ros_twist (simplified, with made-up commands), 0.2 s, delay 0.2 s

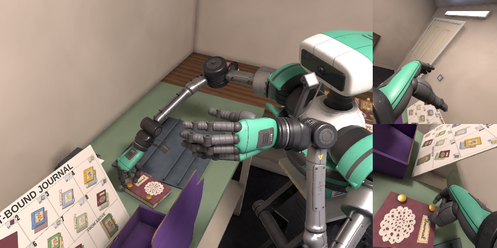R 575 -272 51, 0 0 -100, 90 43 0, 16, tips 15 25 124, 15 69 125, 6 43 74, -10 39 64, -22 40 59. L 500 179 610, 73 -67 -11, -68 -70 -22, 96, tips 15 12 123, 21 -106 124, 4 -106 125, -13 -107 122, -28 -104 102. Base. Camera 708 705 979, -27 -79 -56, -96 28 6

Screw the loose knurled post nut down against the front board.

right_twist: {linear: {x: 0.007, y: 0.002, z: -0.001}, angular: {x: 0.00, y: -0.02, z: 1.49}}
right_gripper: {position: 0.016}
right_thumb: {thumb_x: 0.000, thumb_y: 0.000, thumb_z: 0.000}
right_index: {index_x: 0.000, index_y: 0.000, index_z: 0.000}
right_middle: {middle_x: 0.000, middle_y: 0.000, middle_z: 0.000}
right_ring: {ring_x: 0.000, ring_y: 0.000, ring_z: 0.000}
right_little: {little_x: 0.004, little_y: -0.005, little_z: 0.004}
left_twist: {linear: {x: 0.000, y: 0.000, z: 0.000}, angular: {x: 0.00, y: 0.00, z: 0.00}}
left_gripper: {position: 0.096}
left_thumb: {thumb_x: 0.000, thumb_y: 0.000, thumb_z: 0.000}
left_index: {index_x: 0.000, index_y: 0.000, index_z: 0.000}
left_middle: {middle_x: 0.000, middle_y: 0.000, middle_z: 0.000}
left_ring: {ring_x: 0.000, ring_y: 0.000, ring_z: 0.000}
left_little: {little_x: 0.000, little_y: 0.000, little_z: 0.000}
cmd_vel: {linear: {x: 0.000, y: 0.000}, angular: {z: 0.00}}
